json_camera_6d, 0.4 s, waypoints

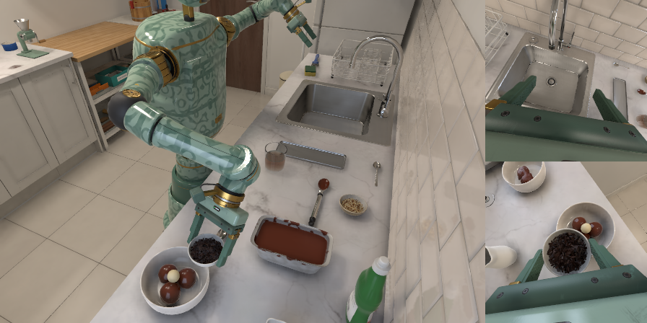R -82 200 680, -37 92 17, -77 -40 50, 84. L 298 -529 1298, 67 70 25, -33 59 -74, 110. Base. Camera 716, 0 -79 -62
{"right": {"position": [-0.082, 0.200, 0.680], "rotation": [-0.527, -0.058, -0.848, -0.767, -0.399, 0.503], "gripper": 0.084}, "left": {"position": [0.298, -0.529, 1.298], "rotation": [0.666, -0.415, -0.620, -0.327, 0.585, -0.742], "gripper": 0.110}, "base": [0.000, 0.000, 0.000]}

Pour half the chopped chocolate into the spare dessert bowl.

{"right": {"position": [-0.089, 0.206, 0.684], "rotation": [-0.564, -0.021, -0.825, -0.765, -0.362, 0.533], "gripper": 0.079}, "left": {"position": [0.298, -0.529, 1.299], "rotation": [0.666, -0.415, -0.620, -0.327, 0.585, -0.742], "gripper": 0.110}, "base": [0.000, 0.000, 0.000]}
